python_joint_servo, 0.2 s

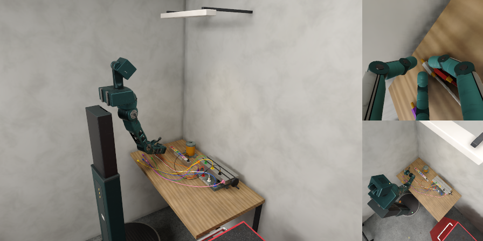R joints -18 19 48 99 -72 64, 441 338 878, 4 77 -64, -1 -64 -77, 22, tips 0 -19 152, 17 10 153, -16 9 153. Torso joints 784. Base. Camera -559 -1320 1940, 59 71 -37, 77 -64 2
arm.servo_j([-0.316, 0.327, 0.835, 1.725, -1.252, 1.119])
arm.gripper.move(0.022)
arm.move_thumb(0.000, -0.019, 0.152)
arm.move_index(0.017, 0.010, 0.153)
arm.move_middle(-0.016, 0.009, 0.153)
torso.move(0.784)
base.move(0.000, 0.000, 0.000)

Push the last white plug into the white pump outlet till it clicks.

arm.gripper.move(0.024)
arm.move_thumb(0.000, -0.020, 0.152)
arm.move_index(0.017, 0.010, 0.152)
arm.move_middle(-0.017, 0.010, 0.153)
